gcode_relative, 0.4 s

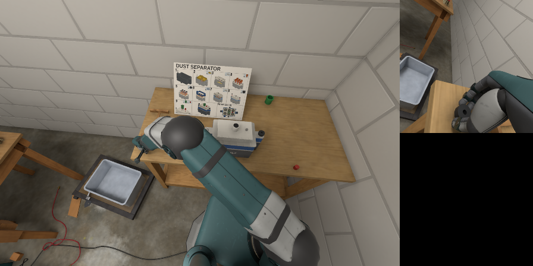R 263 618 23, 0 0 -100, 33 94 0, 22, tips 15 26 124, 21 63 126, 4 64 125. Base. Head 21 58. Camera 4 198 826, 49 18 -85, 35 -94 0

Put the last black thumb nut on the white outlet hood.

G91 G1 X0.1 Y0.3 Z7.3 A0.0 B0.0 C0.0 S7.6
